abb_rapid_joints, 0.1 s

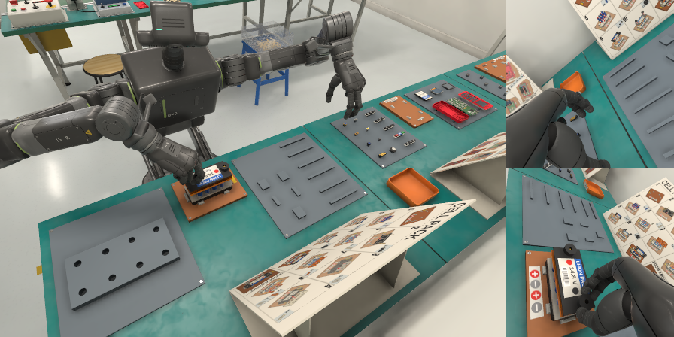R joints 134 52 -86 113 106 -66 14, 504 -114 90, -2 5 -100, 62 79 2, 17, tips 16 31 124, 23 63 126, 6 62 125, -10 43 56, -22 42 51. L joints 136 77 -74 107 89 -95 31, 504 388 147, 0 -1 -100, -100 -1 0, 74, tips 15 -2 124, 24 -91 126, 7 -91 125, -10 -40 66, -21 -39 59. Torso joints 72. Base. Camera 960 -217 639, -55 37 -75, 50 86 5
T_ROB_R: MoveAbsJ [134.3,52.3,-85.9,113.4,106.1,-66.4,13.9], vmax, fine, tool0;
T_ROB_R: g_MoveTo 16.9;
T_ROB_R: Set_thumb [16.2,30.6,124.3];
T_ROB_R: Set_index [23.5,62.9,125.9];
T_ROB_R: Set_middle [5.6,62.1,124.8];
T_ROB_R: Set_ring [-10.0,43.4,55.6];
T_ROB_R: Set_little [-21.9,41.9,50.9];
T_ROB_L: MoveAbsJ [136.4,76.5,-74.1,107.1,88.7,-94.9,30.6], vmax, fine, tool0;
T_ROB_L: g_MoveTo 73.6;
T_ROB_L: Set_thumb [14.8,-2.2,124.2];
T_ROB_L: Set_index [23.8,-90.7,125.5];
T_ROB_L: Set_middle [6.5,-90.9,125.2];
T_ROB_L: Set_ring [-9.9,-40.1,65.9];
T_ROB_L: Set_little [-21.5,-38.7,59.5];
Set_torso [72.4];
Set_base [0.0,0.0,0.0];

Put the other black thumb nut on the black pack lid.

T_ROB_R: MoveAbsJ [134.1,52.2,-86.3,113.7,105.4,-66.3,14.4], vmax, fine, tool0;
T_ROB_R: g_MoveTo 2.0;
T_ROB_R: Set_thumb [17.5,46.7,119.3];
T_ROB_R: Set_index [21.5,50.7,121.9];
T_ROB_R: Set_middle [5.6,56.4,122.7];
T_ROB_R: Set_ring [-10.4,43.0,55.5];
T_ROB_R: Set_little [-21.4,41.5,51.0];
T_ROB_L: g_MoveTo 73.5;
T_ROB_L: Set_thumb [14.9,-2.3,124.2];
T_ROB_L: Set_index [23.8,-90.9,125.5];
T_ROB_L: Set_middle [6.4,-90.4,125.2];
T_ROB_L: Set_little [-21.2,-38.6,59.5];
Set_base [0.1,-0.1,0.0];
